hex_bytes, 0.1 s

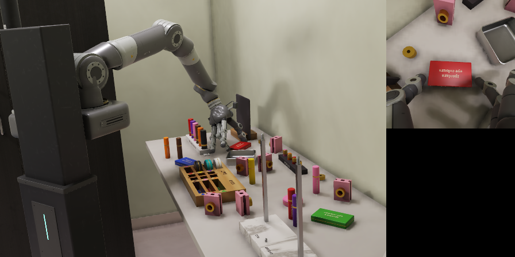R 136 566 1952, 39 86 -31, -60 -2 -80, 110, tips 0 -68 176, 30 123 158, 0 66 178, -30 124 157. Base. Camera 593, -2 24 97, 100 8 0

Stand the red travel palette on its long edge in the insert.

7FA800808800800800469800800800800800800800800800800800800800800800
